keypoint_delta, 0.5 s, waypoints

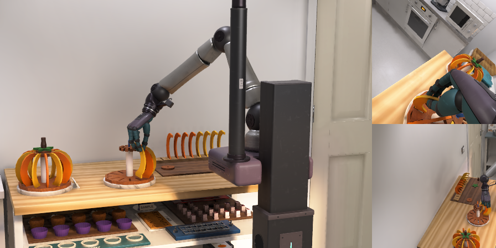R -173 481 2310, 5 100 -5, -80 1 -60, 3, tips 15 37 125, 24 54 126, 6 55 126, -10 41 63, -22 40 56. Base. Camera 637, 0 17 99, 100 0 0

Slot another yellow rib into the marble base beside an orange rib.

R499504498495501499502501505t500504498i499497499m500499499r500500500l500500500 B500500500
